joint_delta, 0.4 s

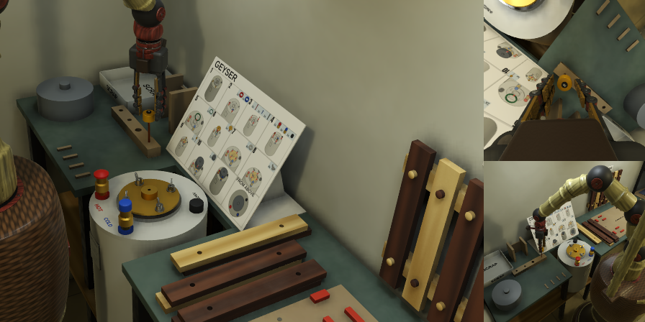R joints -34 18 32 89 0 41 165, 507 321 136, 0 -1 -100, -76 65 0, 46. Torso joints 265. Base. Camera 5 -1181 986, 40 75 -54, 90 -43 7

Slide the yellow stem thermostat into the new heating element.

R499504504500500491501500 B500500500
